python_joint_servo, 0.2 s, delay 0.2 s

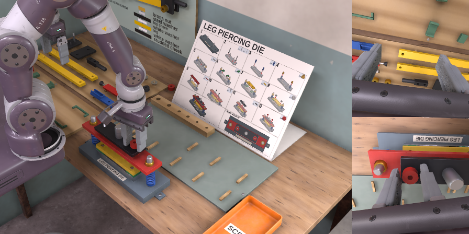R joints 25 -1 31 128 0 22 -36, 276 -289 131, -1 0 -100, -20 98 0, 34. L joints 5 -2 40 105 0 36 -5, 371 217 157, 1 0 -100, 0 100 0, 94. Torso joints 698. Base. Camera -305 -1026 934, 56 56 -61, 70 -71 0
right.servo_j([0.434, -0.024, 0.544, 2.236, -0.005, 0.392, -0.635])
right.gripper.move(0.034)
left.servo_j([0.091, -0.036, 0.695, 1.837, -0.001, 0.637, -0.089])
left.gripper.move(0.094)
torso.move(0.698)
base.move(0.000, 0.000, 0.000)

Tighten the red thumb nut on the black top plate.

right.servo_j([0.439, -0.024, 0.543, 2.243, 0.004, 0.383, -1.508])
